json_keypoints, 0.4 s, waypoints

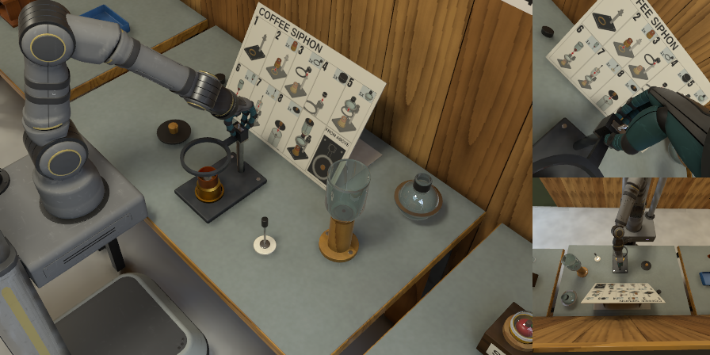R 433 -117 158, -1 2 -100, 100 2 -1, 18, tips 13 22 104, 18 53 105, 3 53 105. Base. Camera -213 -915 1178, 44 48 -76, 74 -68 0
{"arm": {"points": [434.2, -120.0, 278.4, 413.9, -117.8, 158.6, 452.3, -117.1, 158.2], "thumb": [12.7, 21.9, 104.5], "index": [17.9, 52.7, 105.2], "middle": [3.5, 53.1, 104.7]}, "base": [0.0, 0.0, 0.000]}

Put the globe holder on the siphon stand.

{"arm": {"points": [433.7, -119.8, 278.8, 412.0, -117.8, 159.0, 453.6, -116.7, 158.6], "thumb": [12.6, 20.8, 104.5], "index": [17.8, 55.4, 105.3], "middle": [3.4, 55.6, 104.9]}, "base": [0.0, 0.1, 0.000]}
